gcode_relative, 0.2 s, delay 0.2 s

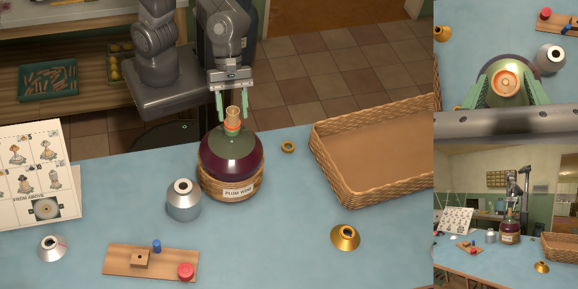R 0 489 285, 12 54 -83, 97 -22 0, 52. Base. Camera 375 1258 1230, -25 -57 -78, -92 39 1

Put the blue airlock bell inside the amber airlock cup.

G91 G1 X4.1 Y-9.5 Z24.4 A0.0 B-0.1 C-0.5 S52.2
